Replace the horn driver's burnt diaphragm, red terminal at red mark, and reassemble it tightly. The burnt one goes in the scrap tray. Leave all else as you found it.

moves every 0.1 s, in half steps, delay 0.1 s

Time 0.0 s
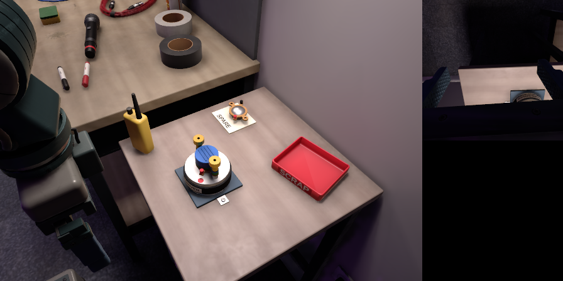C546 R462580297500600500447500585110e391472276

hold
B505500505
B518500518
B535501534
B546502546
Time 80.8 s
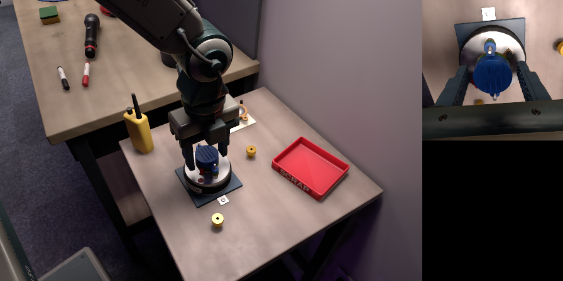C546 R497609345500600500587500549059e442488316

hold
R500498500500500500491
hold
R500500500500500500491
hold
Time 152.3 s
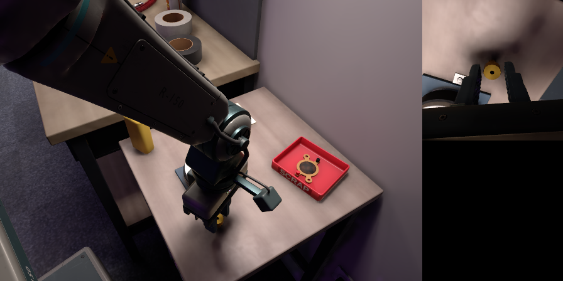C546 R502619319500600500443500418020e457495281

hold
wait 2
R500482502
R499462506500498500500
R500438518
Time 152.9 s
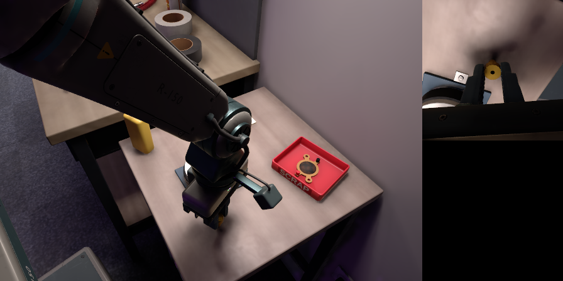C546 R502617319500600500443500418020e456494281

R498424534500496500500
R496414552500494500500
R497416562500494500500e472480513
R496426564500494502500
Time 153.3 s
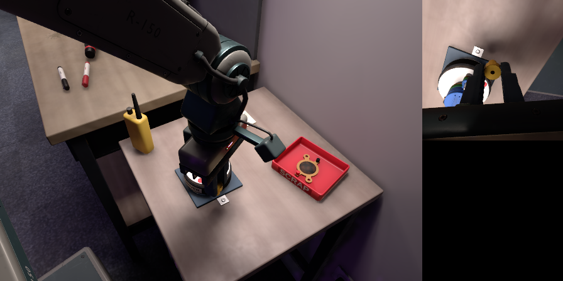C546 R501600327501600500446500416020e449488282

R497442558500494502500
R497476542500494500500
R499508522
R501516508
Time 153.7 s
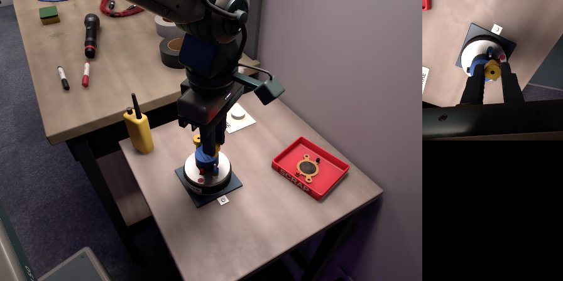C546 R501592338500600500450500414020e447486285

hold
hold
hold
R500510500
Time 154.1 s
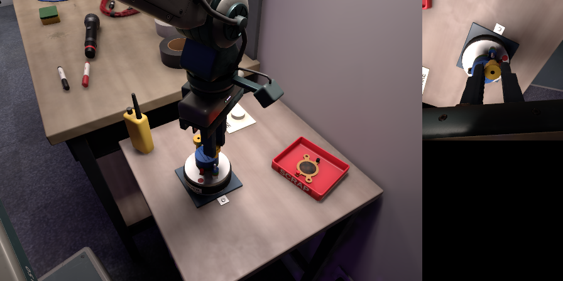C546 R501593338500600500450500414020e448487286

R500520500
R500524500
R500518500
hold
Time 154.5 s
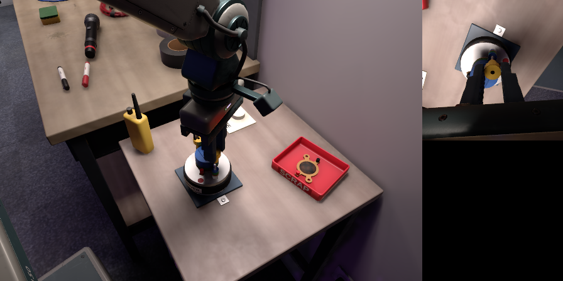C546 R501597338500600500450500414020e450489286

R500502500
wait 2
R500502498
R500506498
R500510500
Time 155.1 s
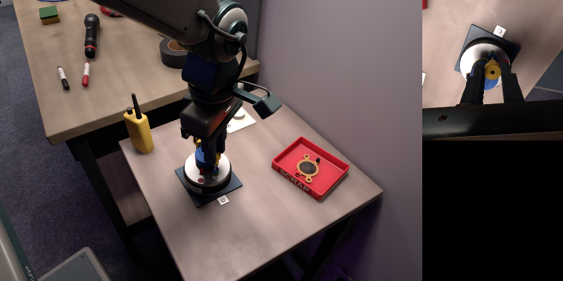C546 R501598338500600500450500414020e450489287

R500510500
R500508500
R500508500
R500510500
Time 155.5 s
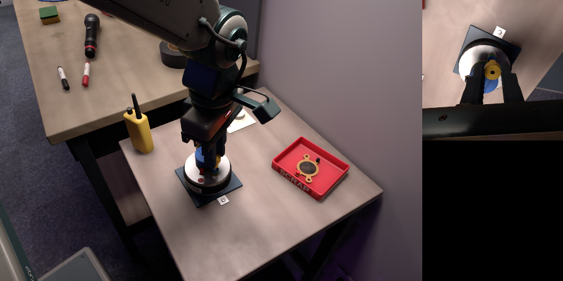C546 R501600338500600500450500414020e451490287

R500510500
R500508500
R500508500
R500510500
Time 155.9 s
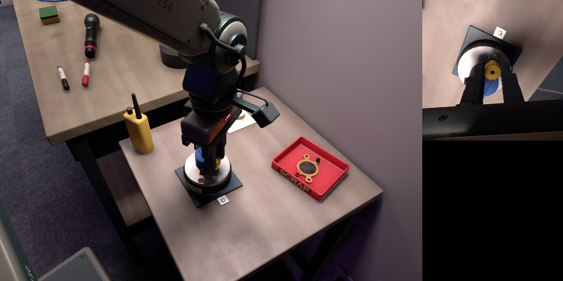C546 R501602338500600500450500414020e452490287

R500500500
hold
hold
hold
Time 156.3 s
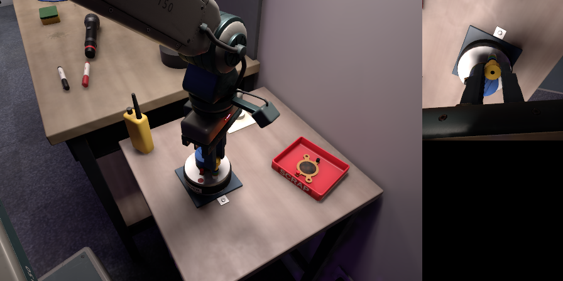C546 R501602338500600500450500414019e452490287

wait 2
R500500500500544500500
R500500500500588500500
R500500500500606500500
R500500500500606500500
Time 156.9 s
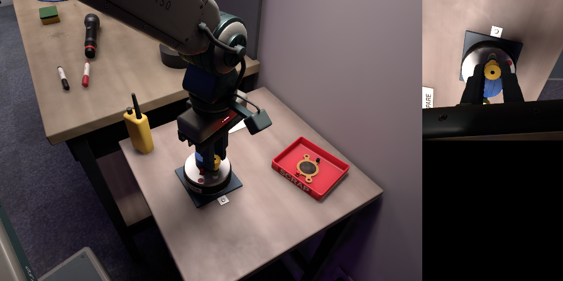C546 R501602338500600500426500433019e451489290

R500502500500606500500
R500502500500606500500
R500502500500606500500
R500502500500606500500
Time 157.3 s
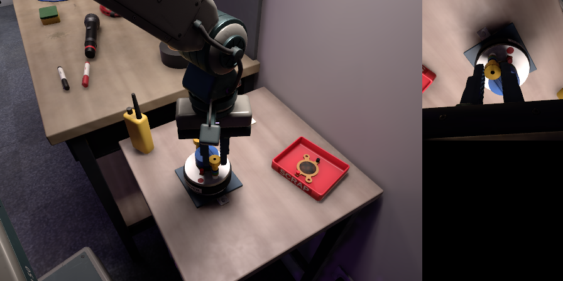C546 R501602338500600500400500505019e447487296

R500502500500606500500
R500502500500606500500
R500502500500606500500
R500502500500606502500
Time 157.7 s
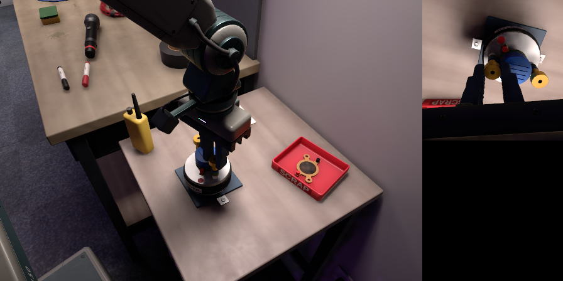C546 R501602338500600500432500574019e444486302

R500502500500606502500e494500517
R500502500500606500500
R500502500500606500500
R500502500500606500500
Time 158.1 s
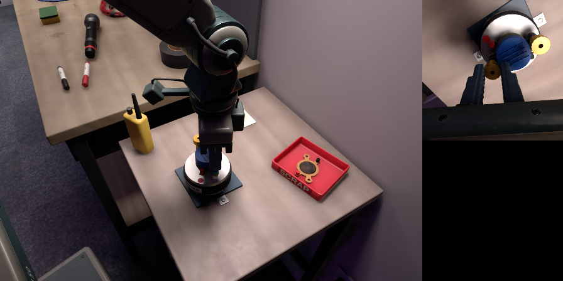C546 R501602338500600500504500600019e442486307

R500502500500606500500
R500502500500606500500
R500502500500606500500
R500504500500606500500
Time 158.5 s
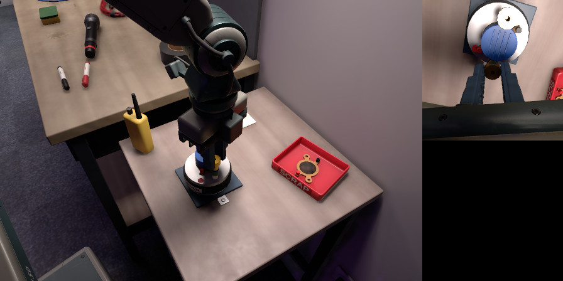C546 R501602338500600500573500568019e439485312

R500504500500606500500
R500504500500606500500
R500504500500606502500
R500504500500600502500
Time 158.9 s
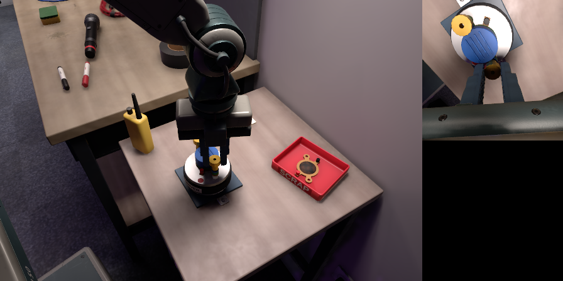C546 R501602338500600500600500497019e437486318

R500504500500564500500
hold
hold
hold
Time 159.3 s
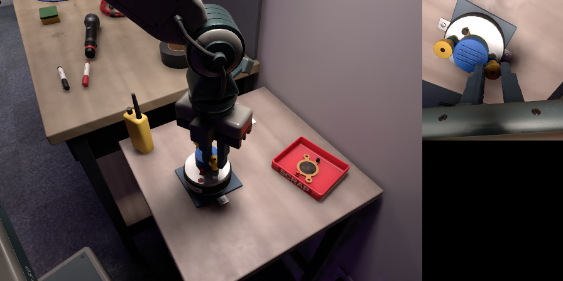C546 R501602338500600500587500451019e435486322

R500500500500500500500
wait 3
R500502500500454500510
R500504500500412500500
R502502500500394500500
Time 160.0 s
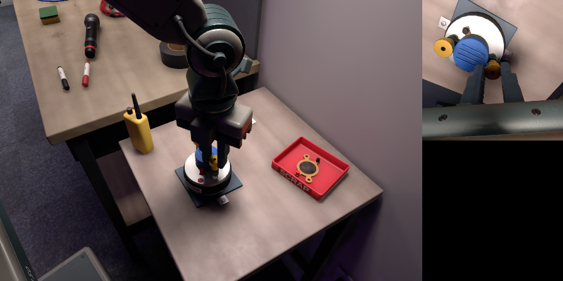C546 R501602338500600500592500461029e435486321

R500500500500394500500
R500498500500394500500
R500500500500394500500
R500500500500394500500
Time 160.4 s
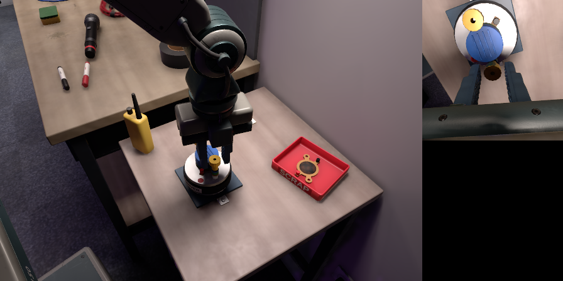C546 R501602338500600500593500537029e438486316

R500500500500394500500
R500500500500394500500
R500500500500394500500
R500500500500394500500
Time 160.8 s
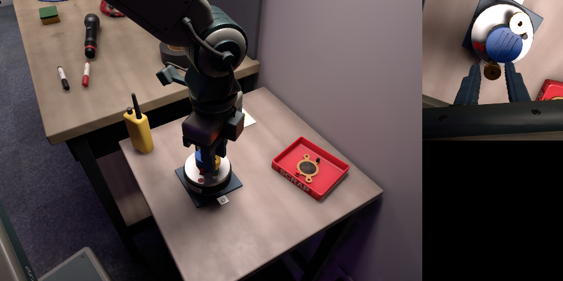C546 R501602338500600500540500592029e440486311

R500500500500394500500
R500500500500394500500e516502468
R500500500500394500500
R500500498502394500500
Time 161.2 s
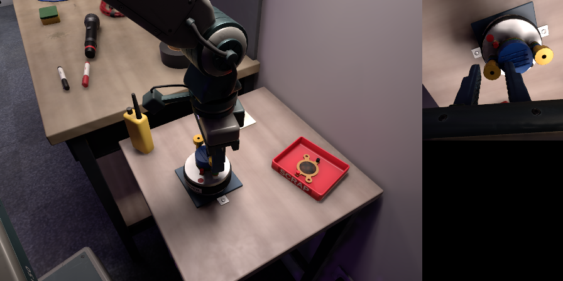C546 R501602338500600500463500593029e443486305

R500500500502394500500
R500498500500394500500
R500498500500394500500
R500500500500394500500
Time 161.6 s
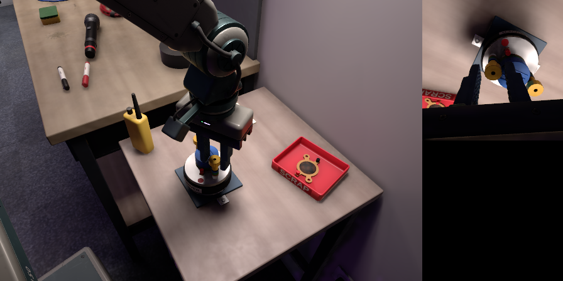C546 R501602338500600500408500540029e446487299

R500500498500394498500
R500500500500394498500
R500500500500394500500
R500500500500394500500
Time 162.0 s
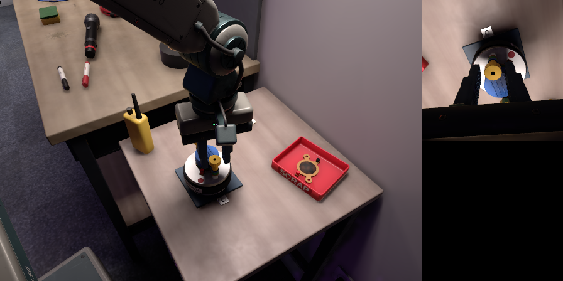C546 R501602338500600500407500464029e448488294

R500500500500400500500
R500498500500436500500
hold
hold
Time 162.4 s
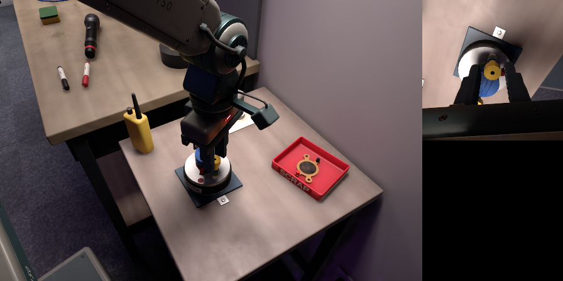C546 R501602338500600500448500414029e452490289

R500500500500500500500
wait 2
R500500500500544500471
R500502500500588500500
R498500502500606500500
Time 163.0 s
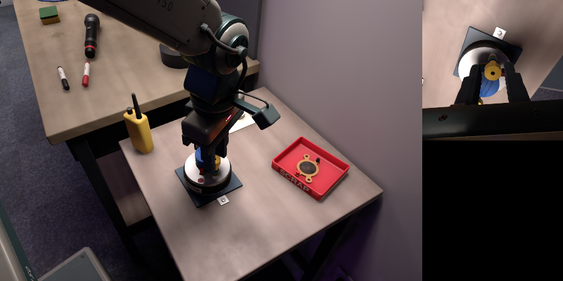C546 R501602338500600500440500420021e451489290

R500500502500606500500e485492524
R500500502500606500500
R500500502500606500500
R500500502500606500500
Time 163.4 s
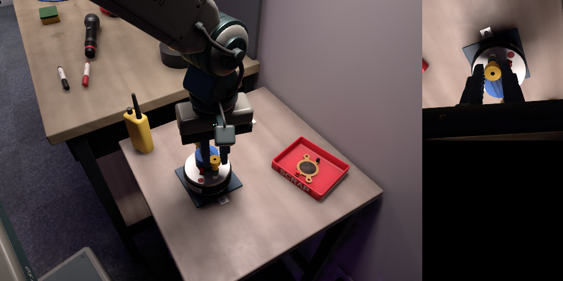C546 R501602338500600500401500485020e448487295

R500500502500606500500
R502500502500606500500
R502500502500606502500
R502500502500608502500
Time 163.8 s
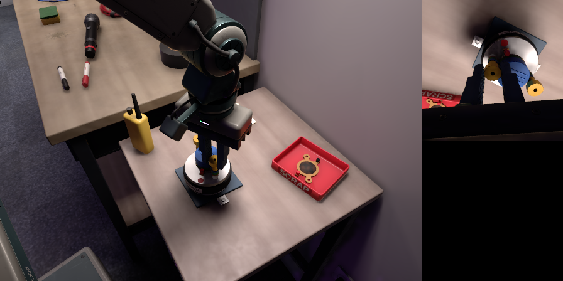C546 R501602338500600500419500559020e444486301

R502500502500608500500
R502500502500606500500
R502500500500606500500
R502500500500606500500
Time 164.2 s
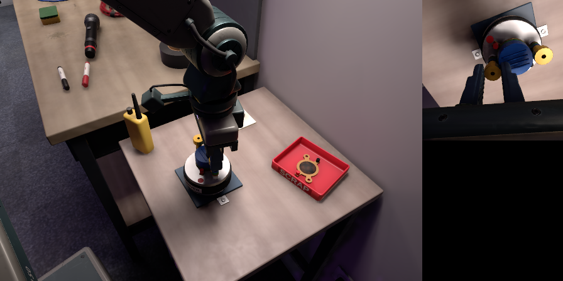C546 R500602338500600500484500599020e442486307

R502500500500606500500
R502500500500606500500e494500519
R502500500500606500500
R502500498500606500500
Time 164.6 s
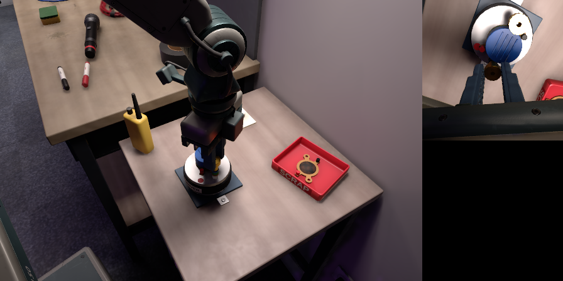C546 R501602338500600500566500575020e439485313

R502500498500608502500
R502500498500608502500
R500500498498606502500
R500500498498606502500
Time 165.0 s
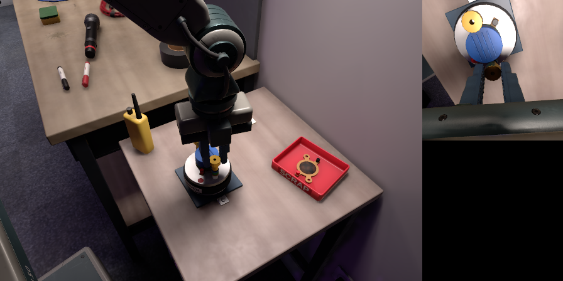C546 R501602338500600501599500516020e437486317

R500500498500600502500
R500500498500564502500
hold
hold
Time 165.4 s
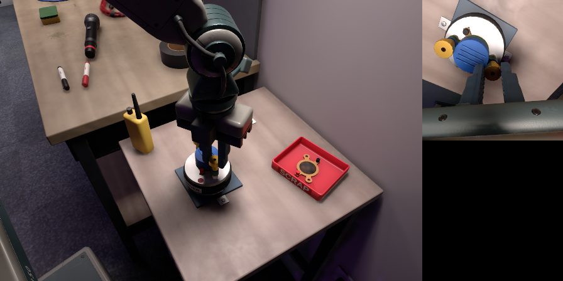C546 R501602338500600500588500452020e435486322

hold
R498500498500456502510
R498500498500414500500
R500500498500394500500
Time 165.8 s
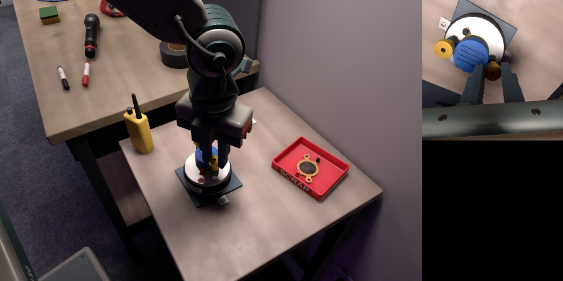C546 R501602338500600500592500461029e435486322

R500500500500392500500
R500500502500394502500
R500500500500394500500e516498468
R500500500500394500500
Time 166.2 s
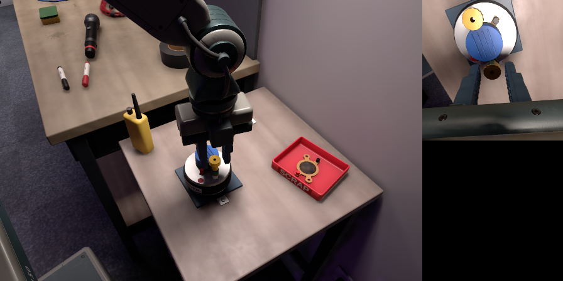C546 R501602338500600500593500537030e438486316

R500500500500394500500
R500500502500394500500
R500500500500394500500
R500500498500394500500
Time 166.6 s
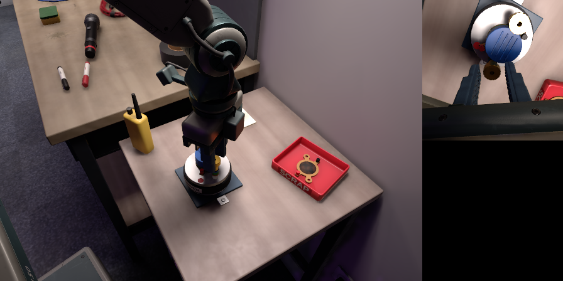C546 R501602338500600500540500592030e441485310

R498500500500394500500
R500500500500394500500
R500500500500394500500
R500500500500394500500
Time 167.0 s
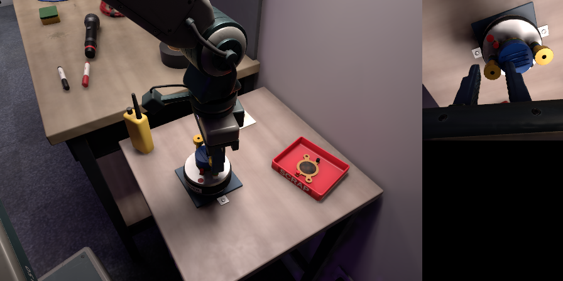C546 R501602338500600500463500593030e443486305

R500500500500394500500
R500500500500394500500
R500500500500394500500
R500500500500394500500e516508466
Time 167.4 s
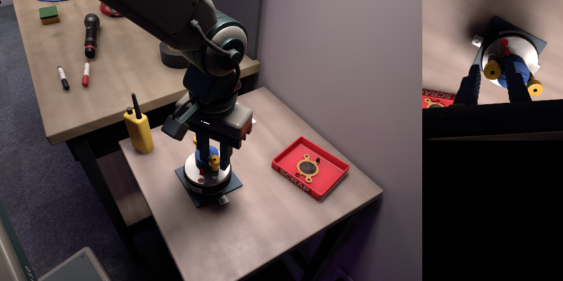C546 R501602338500600500408500540030e445486300

R500500500500394500500
R500500498500394500500
R500498500502394500500
R500500500502394500500
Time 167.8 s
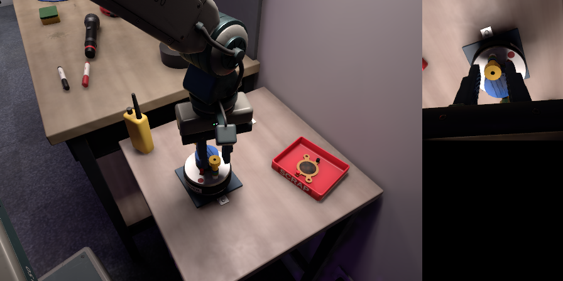C546 R501602338500600500407500464030e449488294

R500500500500400500500
R500500500500436500500
hold
hold
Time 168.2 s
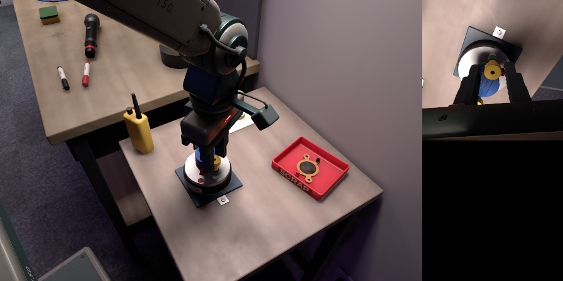C546 R501602338500600500449500414030e452490288

hold
R500500500500544500470
R500500500500586500500
R498500502500604500500
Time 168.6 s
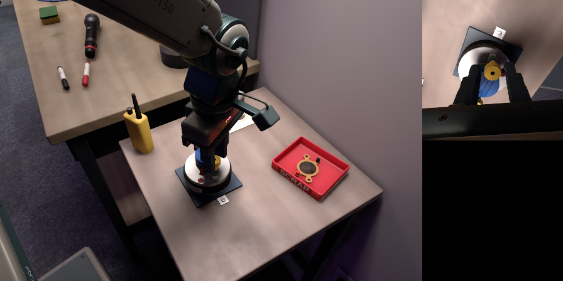C546 R501602338500600500440500420025e451490289

R498500502498606500500
R500500502498608500500
R500500502500608500500
R500500502500606500500
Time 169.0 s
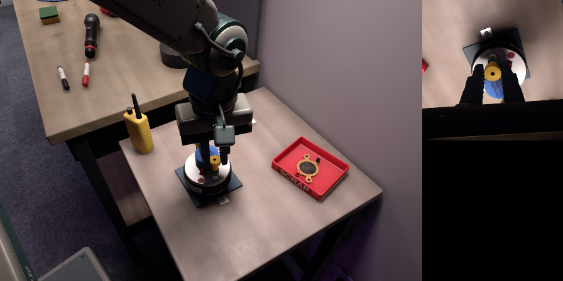C546 R501602338500600500401500485020e448487296

R500500502500606502500
R502500502500606502500
R502500502500606500500
R502500502500606500500e492498519
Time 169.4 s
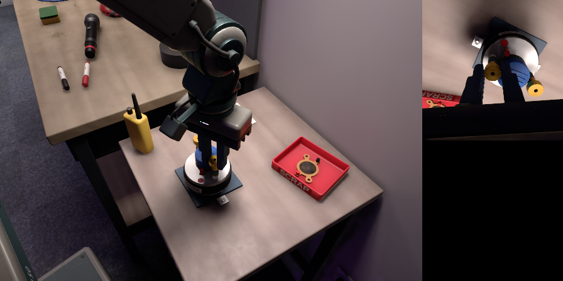C546 R501602338500600500419500559020e444486302

R502500502502606500500
R502500502502606500500
R502500502500608500500
R502500500500608500500
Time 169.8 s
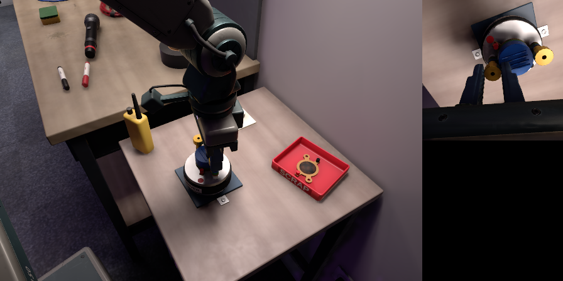C546 R500602338500600500484500599020e442486307

R502500500500606500500
R502500500500606500500
R502500500500606500500
R502500500500606500500
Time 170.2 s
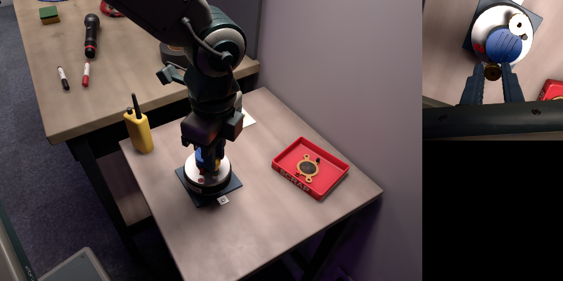C546 R500602338500600500558500581020e440486312

R502500498500608500500
R502500498500608500500
R500500498500606500500
R500500498500606500500
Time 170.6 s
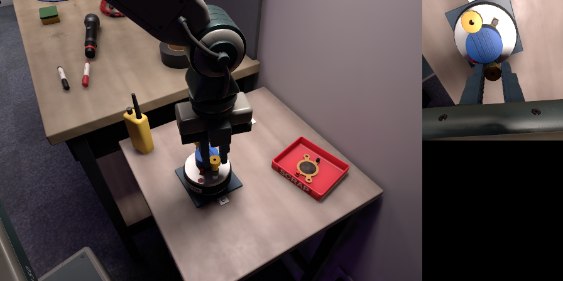C546 R501602338500600500599500516020e437486318

R500500498500600502500e494504519
R500500498500562502500
R498500498500524500500
hold
